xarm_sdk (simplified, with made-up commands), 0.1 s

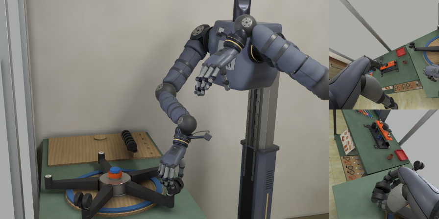R 471 179 128, -4 2 -100, 92 38 -3, 43, tips 10 17 124, 20 74 125, 4 76 126, -14 76 121, -28 70 109. L 440 330 509, 0 0 -100, -100 0 0, 96, tips 15 12 123, 21 -106 124, 4 -106 125, -13 -107 122, -28 -104 102. Base. Camera 1242 1353 796, -50 -82 -27, -86 52 2
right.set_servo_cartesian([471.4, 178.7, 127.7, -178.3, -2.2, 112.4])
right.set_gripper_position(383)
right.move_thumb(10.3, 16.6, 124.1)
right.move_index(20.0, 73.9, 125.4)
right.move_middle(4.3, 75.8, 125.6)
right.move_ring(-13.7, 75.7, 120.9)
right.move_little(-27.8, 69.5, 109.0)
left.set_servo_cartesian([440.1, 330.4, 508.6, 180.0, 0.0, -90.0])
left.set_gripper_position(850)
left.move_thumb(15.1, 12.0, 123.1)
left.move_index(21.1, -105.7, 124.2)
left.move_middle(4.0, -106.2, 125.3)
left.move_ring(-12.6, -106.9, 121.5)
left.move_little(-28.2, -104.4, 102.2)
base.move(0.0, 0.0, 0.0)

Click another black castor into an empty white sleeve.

right.set_servo_cartesian([472.3, 177.6, 129.6, -178.3, -2.1, 111.9])
right.set_gripper_position(253)
right.move_thumb(15.3, 48.5, 116.1)
right.move_index(20.1, 56.8, 121.4)
right.move_middle(4.4, 65.8, 122.6)
right.move_ring(-12.7, 72.6, 120.9)
right.move_little(-27.8, 69.3, 109.0)
left.set_servo_cartesian([439.9, 330.0, 508.4, 180.0, 0.0, -90.0])
left.move_thumb(15.0, 12.0, 123.1)
base.move(0.1, 0.0, 0.0)
